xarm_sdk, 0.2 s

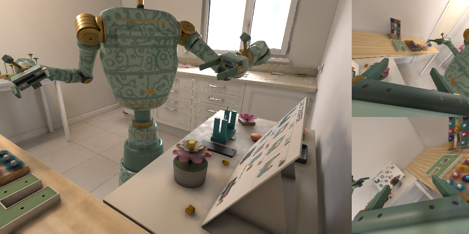R 185 -465 1104, 96 21 -17, 12 -89 -43, 110. L 486 101 1173, -10 -95 -29, -99 7 11, 110. Base. Camera 1053 -338 1281, -82 44 -38, 46 89 2
right.set_servo_cartesian([185.2, -464.7, 1103.7, -111.8, -62.4, -57.9])
right.set_gripper_position(850)
left.set_servo_cartesian([486.2, 101.2, 1173.2, 159.3, -71.8, -74.4])
left.set_gripper_position(850)
base.move(0.0, 0.0, 0.0)

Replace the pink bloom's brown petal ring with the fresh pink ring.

right.set_servo_cartesian([200.7, -450.1, 1101.4, -114.2, -63.4, -53.5])
left.set_servo_cartesian([498.4, 97.7, 1156.9, 162.4, -69.8, -73.6])
base.move(-0.1, 0.0, 0.0)
